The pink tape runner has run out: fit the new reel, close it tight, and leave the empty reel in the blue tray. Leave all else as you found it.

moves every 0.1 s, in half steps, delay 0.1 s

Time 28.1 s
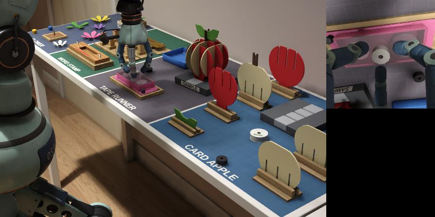C527 R474638594500600500516500599038t500473646i524514647m477513646e435510552

R500500500500606500500
R500500500498608499500
R500500500498610499500
R500500500500608500500
R500500500501610498500
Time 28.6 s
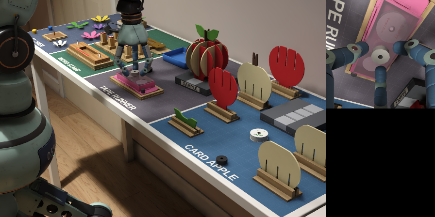C527 R474638594500600500592500539038t500473646i524514647m477513646e435510552

R500500500499606497500
R500500500498606499500
R500500500500608500500
R500500500500610500500
R500500500498608499500
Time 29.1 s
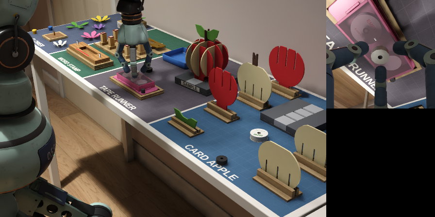C527 R474638594500600500582500443038t500473646i524514647m477513646e435510552

R500500500499600497500
R500500500501564498500
R500500500500524500500
R500500500
hold
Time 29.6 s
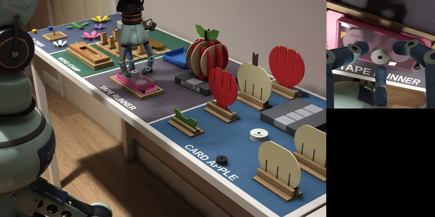C527 R474638594500600500536500407038t500473646i524514647m477513646e435510552

Rt500504500i496497500m504498500
hold
Rt500504500i495497500m504498500
Rt500504500i495497500m504497500
Rt500504500i495498500m504497500
Rt500504500i495497500m504497500
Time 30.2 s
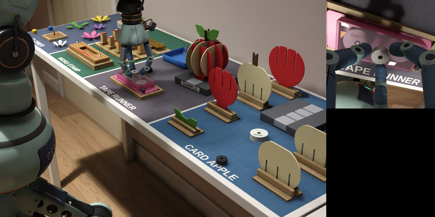C527 R474638594500600500536500407027t500478646i519510647m481511646e435510552

Rt500504500i499500500m504498500
Rt500502499i496498498m503498498
Rt500508496i488493493m511494494
Rt500513493i481489489m517490489
R500500500500492500500t500510495i485491492m514492492
R500498500500454500500
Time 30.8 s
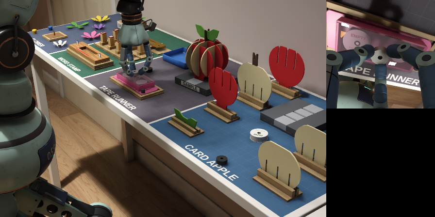C527 R474638594500600500537500407019t500482646i515509646m485509646e435510552

R500498500502414501500m514492493
R500498500502392501500t500510495
R500500500502388501500t500512494i484490491m517491491
R500500500499388502500t500514493i482489489m519490489
R500498500499392502500t500515493i481488488m520490488
